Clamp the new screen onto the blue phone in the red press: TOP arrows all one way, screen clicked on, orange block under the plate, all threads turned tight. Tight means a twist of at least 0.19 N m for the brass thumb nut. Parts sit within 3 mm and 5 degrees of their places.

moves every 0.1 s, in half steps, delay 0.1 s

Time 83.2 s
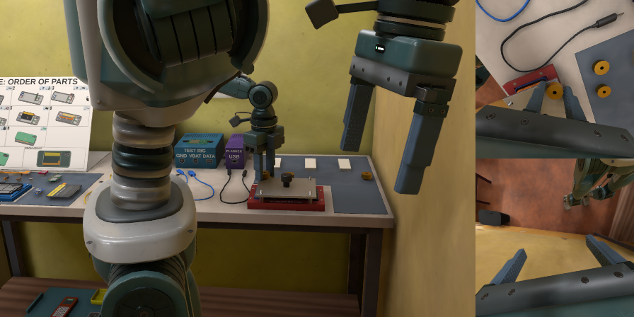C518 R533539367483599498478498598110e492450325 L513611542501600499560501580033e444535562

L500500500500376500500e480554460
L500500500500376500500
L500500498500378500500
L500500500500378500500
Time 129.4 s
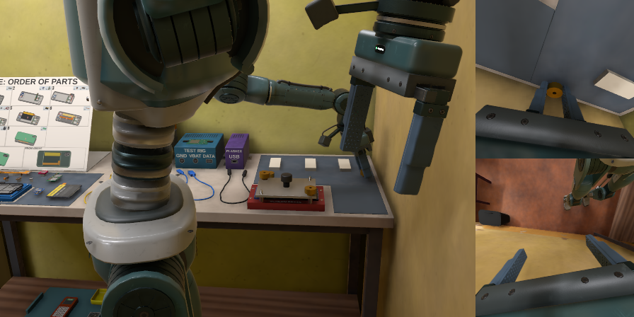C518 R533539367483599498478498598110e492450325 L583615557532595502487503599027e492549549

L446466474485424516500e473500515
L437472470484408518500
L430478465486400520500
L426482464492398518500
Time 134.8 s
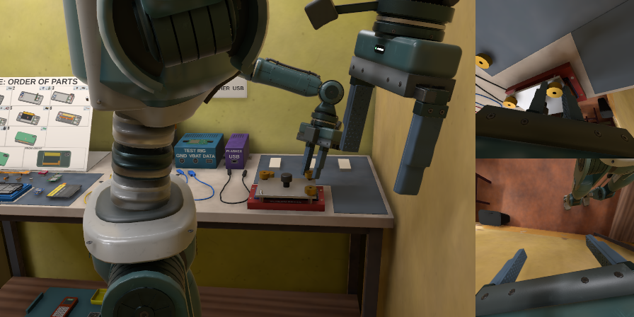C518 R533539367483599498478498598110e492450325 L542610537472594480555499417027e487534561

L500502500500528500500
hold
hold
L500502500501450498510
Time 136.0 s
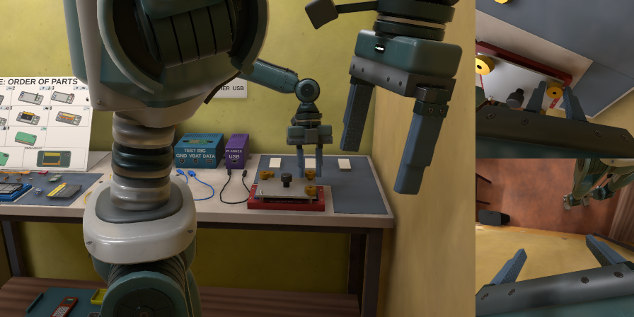C518 R533539367483599498478498598110e492450325 L542610537503597474599500513033e472530567

L502500500505388505500e478502501
L500502500503386505500e480524493
L500502500504382507500
L499502502502382508500
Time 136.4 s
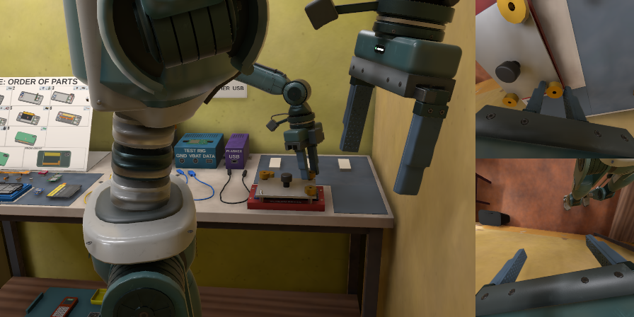C518 R533539367483599498478498598110e491450325 L543610537517598489549501587033e466532566

L500500502502378508500
L498502500500374508500
L500500500498376507500
L500500500496376507500
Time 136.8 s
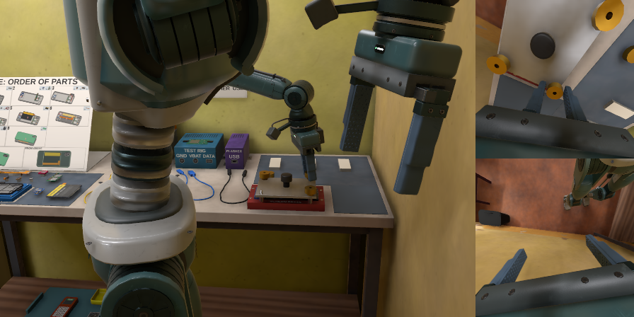C518 R533539367483599498478498598110e491450325 L543610537514599502475501597033e468537564

L500502500493374506500
L500502500493376504500
L500500500493378504500
L500500498492376502500
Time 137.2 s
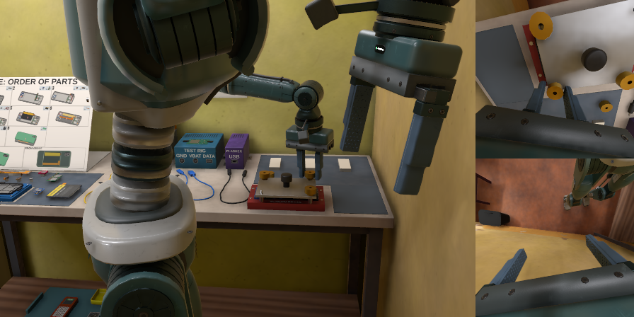C518 R533539367483599498478498598110e491450325 L543610538503600506405501531033e471546558

L500500498492376500500
L500502498493378498500
L500502500493378496500
L500502500495430497490e489510490
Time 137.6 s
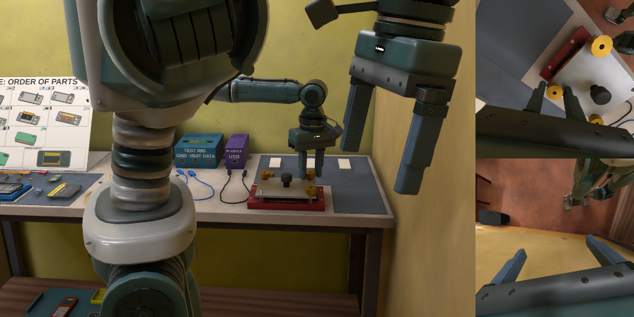C518 R533539367483599498478498598110e491450325 L543610538499600501411500455033e470551554

L500500500498524499500
L500498500500596498500
L500500500500622498500
L500500500500626500500
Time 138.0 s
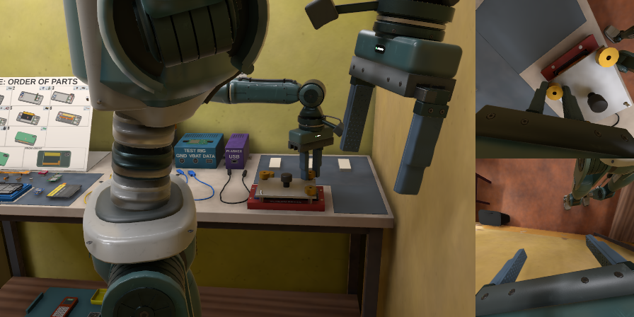C518 R533539367483599498478498598110e492450325 L542610538500600499411500455028e469551555

L500500500500624500500
L500500500500624500500
L500500500500624500500
L500500500500626500500
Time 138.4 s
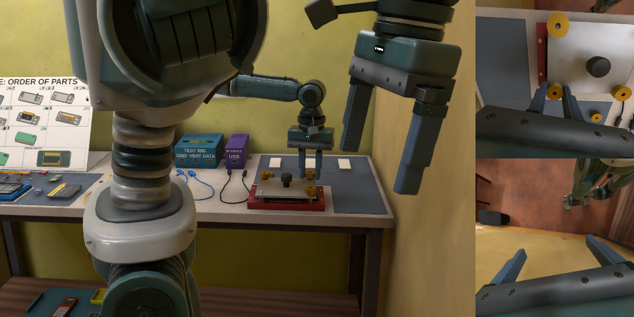C518 R533539367483599498478498598110e492450325 L542610537500600499414500551028e471544559

L500500500500624500500
L500500500500622500500
L502500500500624500500
L502500500500626500500
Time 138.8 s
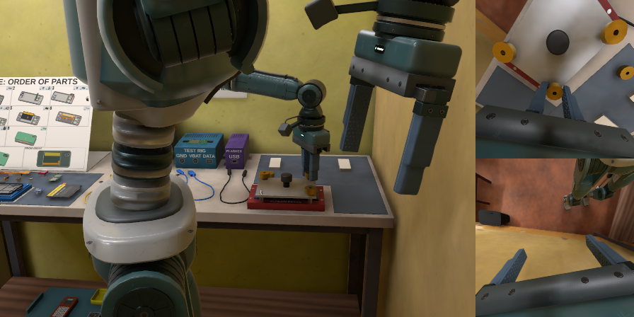C518 R533539367483599498478498598110e492450325 L542610538500600499475501597028e472541561

L502500500500624500500
L502498500500624500500
L502498500500624500500
L502498500500624500500
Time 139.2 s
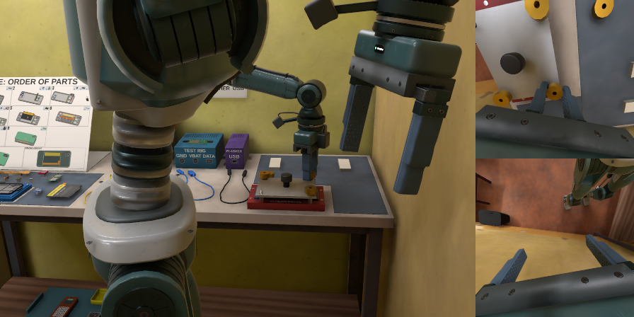C518 R533539367483599498478498598110e492450325 L542611538500600499561501580028e474538563

L501498498500624500500
L501498498500624500500
L500498498500624500500
L500498498500624500500
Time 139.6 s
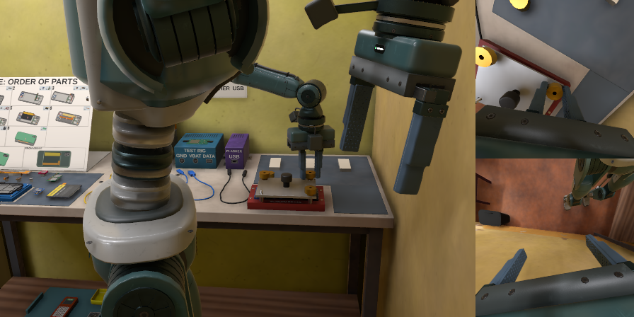C518 R533539367483599498478498598110e492450325 L542611538500600499600500503028e475535564

L500498498500624500500
L500498498500626500500
L500498498500624500500
L500498498500596500500
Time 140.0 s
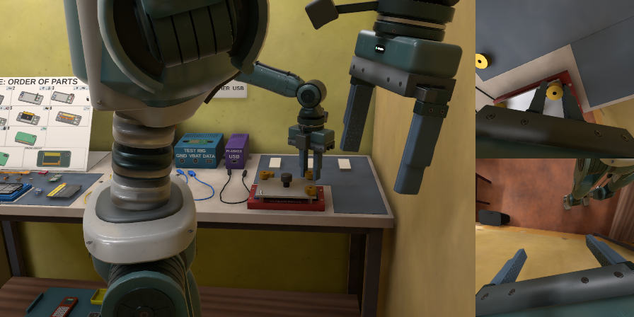C518 R533539367483599498478498598110e492450325 L543611537500600499564499423028e476532565

L500498498500550500500
hold
hold
hold
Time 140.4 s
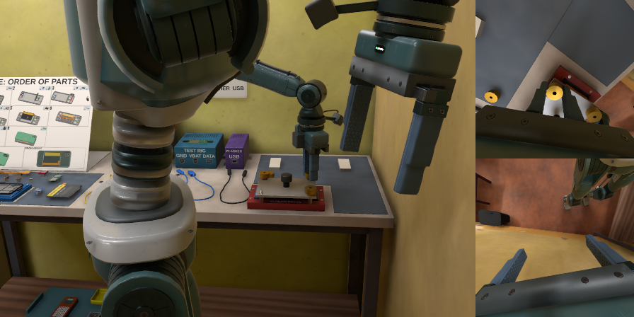C518 R533539367483599498478498598110e492450325 L543611537500600498525498403028e476532565

L498498500500450500510e500498502
L498498500500400500506
L499500502500378500500
L500500500500376500500
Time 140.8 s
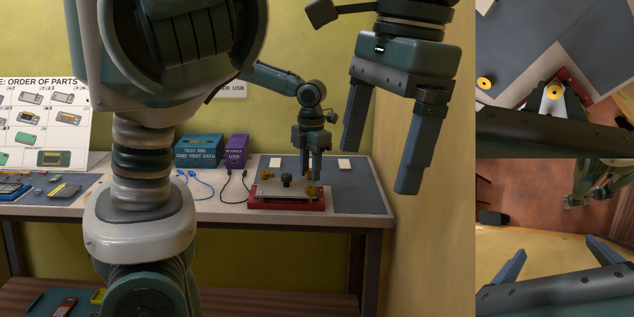C518 R533539367483599498478498598110e491450325 L542610537500600498556498417034e476532565

L500502500500376500500
L500500500500376500500
L500500500500376500500
L500500500500376500500
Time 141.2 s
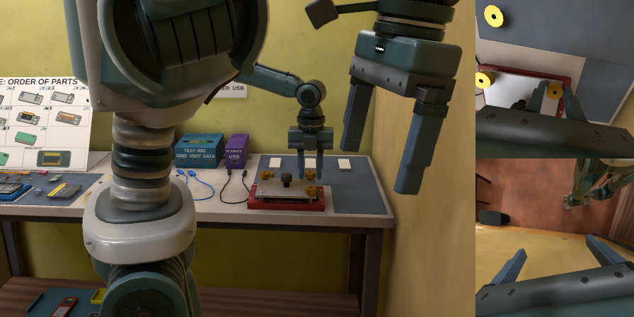C518 R533539367483599498478498598110e491450325 L542610537501600499600499492034e475534564

L500500500500376500500
L498500500498376500500
L500500500500376500500
L500500500500378500500e499510494
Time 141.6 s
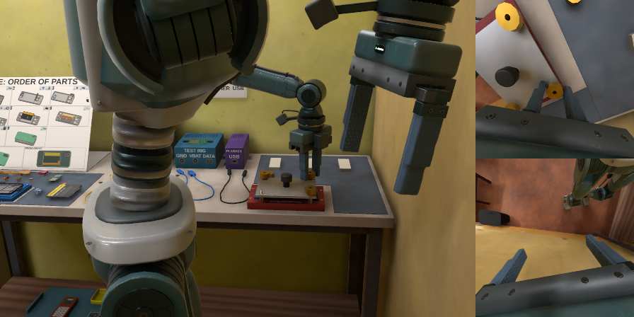C518 R533539367483599498478498598110e491450325 L542610537500600499568501573034e474537563

L500500500500376500500
L500500502500376500500
L500502500498376500500
L500500500500378500500
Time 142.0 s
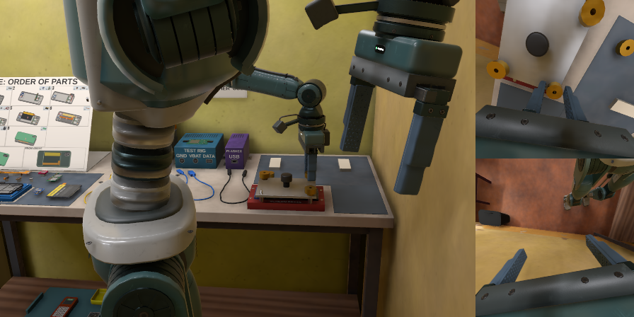C518 R533539367483599498478498598110e492450325 L542610538500600499486501599034e473540562

L500500498500376500500
L500500498500374500500
L502500500500376500500
L500500502500376500500
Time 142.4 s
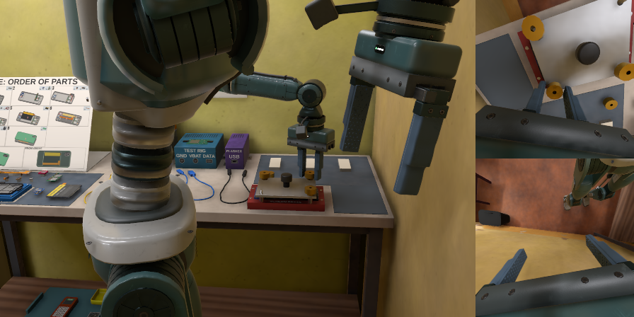C518 R533539367483599498478498598110e492450325 L542610538500600499414501551034e471545559

L500500500500376500500e492520485
L500500500500376500500
L502500500500376500500
L500502500500392500490
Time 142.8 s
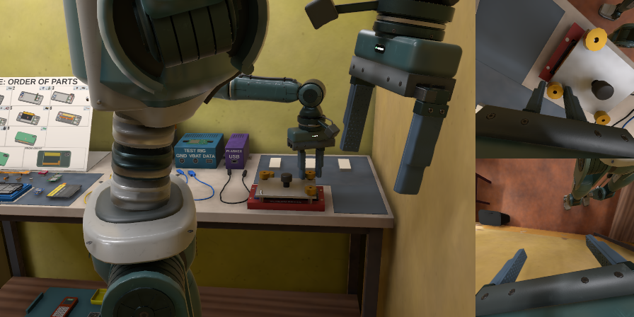C518 R533539367483599498478498598110e492450325 L543610538500600498406500465034e470549556

L500500500500476500500
L500500500500566500500
L500500500502614500500
L500500500501624498500
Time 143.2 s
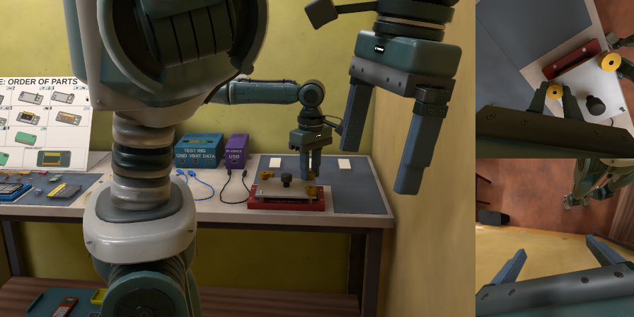C518 R533539367483599498478498598110e492450325 L542610538500600498416499446028e469551554

L500500500500624500495
L500500500500624500500
L500500500500624500500e509470520
L500500500500624500500
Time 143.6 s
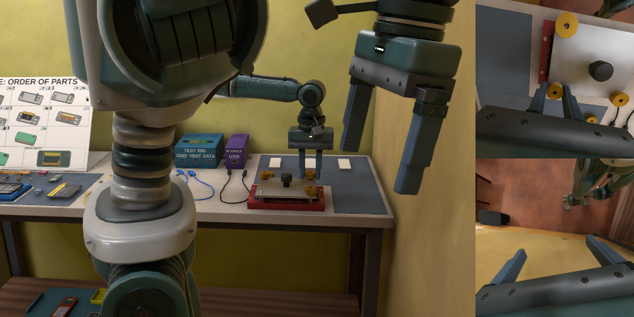C518 R533539367483599498478498598110e492450325 L542611538500600499405501532028e471546558

L500500500500622500500
L500500500500624500500
L500500500500624500500
L500500500500624500500
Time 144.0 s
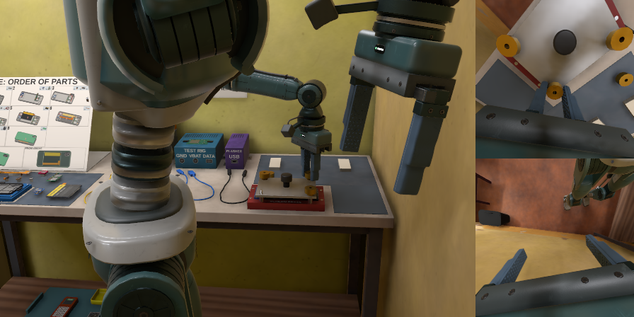C518 R533539367483599498478498598110e492450325 L542611538500600499465501594028e472541561

L500500500500622500500
L500500500500624500500
L500500500500626500500
L500500500500624500500
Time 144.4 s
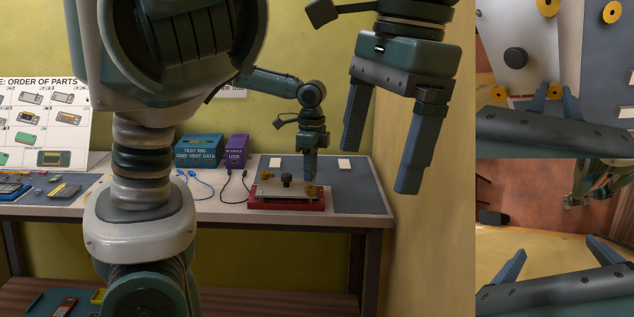C518 R533539367483599498478498598110e492450325 L542611537500600499552501586028e474538563

L500500500500624500500
L500500500500624500500
L500500500500624500500
L500500502500624500500
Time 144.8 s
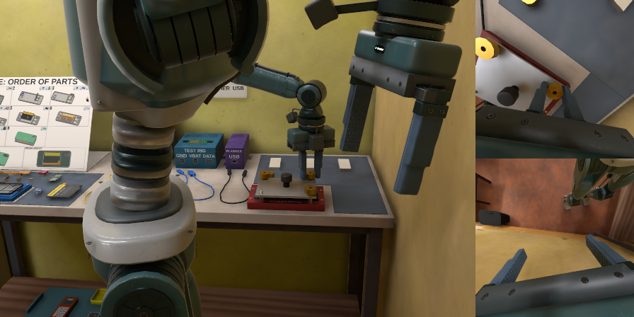C518 R533539367483599498478498598110e492450325 L542611537500600499599500513028e475535564

L500500500500624500500
L500500500500624500500
L500500500500624500500
L500500500500616500500
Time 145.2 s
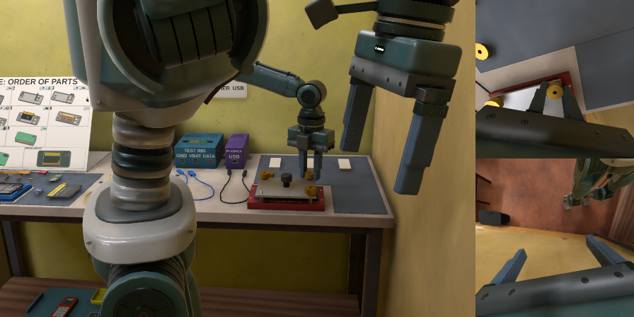C518 R533539367483599498478498598110e492450325 L542611537500600499564499424028e476532565

L500500500500574500500
hold
hold
L500500500500500500500
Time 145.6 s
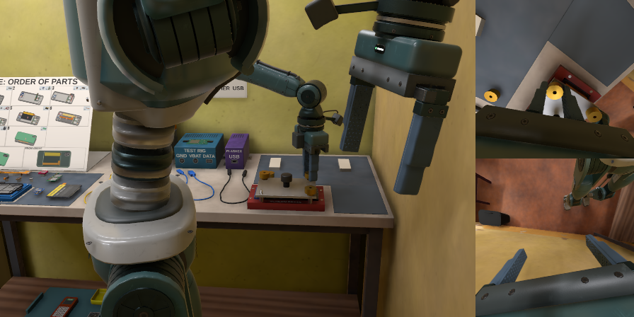C518 R533539367483599498478498598110e492450325 L542611537500600499526499403028e476531565

L500500500500492500510
L500500500500450500506e500498500
L500500500500406500500
L500500502500382500500
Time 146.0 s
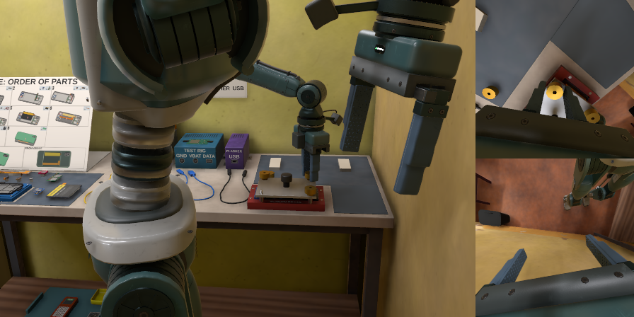C518 R533539367483599498478498598110e492450325 L542611537500600499539499408034e476531565

L500500500500378500500
L500500500500374500500
L500500498500374500500
L500500500500376500500
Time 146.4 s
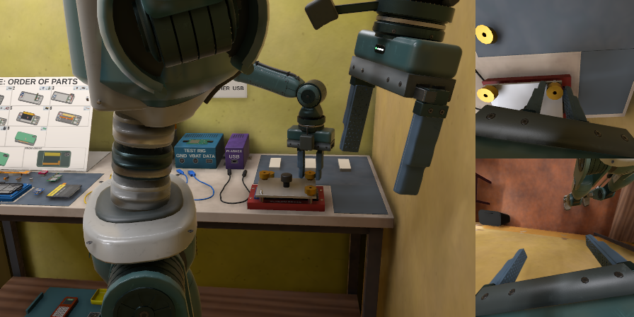C518 R533539367483599498478498598110e492450325 L542611537500600499598500481034e475534564

L500500500500378500500
L500500500500376500500
L500500500500374500500
L500500500500374500500e497510497
